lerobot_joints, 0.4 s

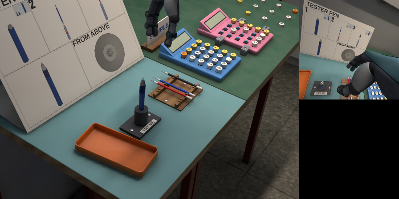R joints -1 3 106 41 31, 562 41 215, -5 31 -95, 91 -39 -17, 56, tips 15 11 124, 21 82 126, 4 83 125. Torso joints 489. Camera 70 752 735, 45 -63 -63, -79 -61 5
{"j1.pos": -1.2, "j2.pos": 3.2, "j3.pos": 105.8, "j4.pos": 40.7, "j5.pos": 30.6, "grip.pos": 59, "thumb_x.pos": 15.2, "thumb_y.pos": 11.4, "thumb_z.pos": 124.4, "index_x.pos": 21.1, "index_y.pos": 82.0, "index_z.pos": 125.6, "middle_x.pos": 4.1, "middle_y.pos": 83.4, "middle_z.pos": 125.4, "t1.pos": 489.3}

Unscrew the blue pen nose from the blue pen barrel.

{"j1.pos": -2.3, "j2.pos": 4.6, "j3.pos": 104.7, "j4.pos": 47.0, "j5.pos": 59.4, "grip.pos": 30, "thumb_x.pos": 15.1, "thumb_y.pos": 26.1, "thumb_z.pos": 124.5, "index_x.pos": 21.1, "index_y.pos": 68.9, "index_z.pos": 125.7, "middle_x.pos": 4.1, "middle_y.pos": 70.9, "middle_z.pos": 125.5, "t1.pos": 489.3}
